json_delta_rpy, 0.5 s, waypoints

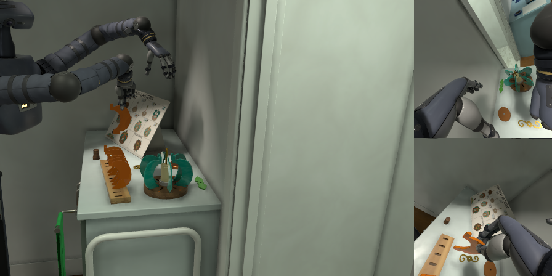R 448 151 1230, -1 5 -100, -25 97 5, 2, tips 14 37 124, 24 53 126, 6 55 125, -10 41 57, -21 41 51. L 579 221 1362, 1 0 -100, -87 50 -1, 96, tips 15 12 123, 21 -106 124, 4 -106 125, -13 -107 122, -28 -104 102. Base. Camera 961 -1422 1592, -9 95 -28, 99 11 5

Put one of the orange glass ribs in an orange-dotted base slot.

{"right": {"position": {"x": 109.4, "y": -78.3, "z": 30.0}, "rotation": {"roll": 0.2, "pitch": 0.2, "yaw": -20.2}, "grip": 0.00, "thumb": {"thumb_x": 1.5, "thumb_y": 11.8, "thumb_z": -3.7}, "index": {"index_x": -1.5, "index_y": -6.6, "index_z": -1.9}, "middle": {"middle_x": -0.3, "middle_y": -4.7, "middle_z": -2.1}, "ring": {"ring_x": 0.1, "ring_y": 1.9, "ring_z": -0.7}, "little": {"little_x": 0.4, "little_y": 0.0, "little_z": -0.2}}, "left": {"position": {"x": 0.3, "y": 0.5, "z": 0.9}, "thumb": {"thumb_x": -0.1, "thumb_y": 0.0, "thumb_z": 0.0}, "ring": {"ring_x": -0.1, "ring_y": 0.0, "ring_z": 0.0}}, "base": {"forward": 0.0, "left": 0.0, "turn_left": -0.1}}
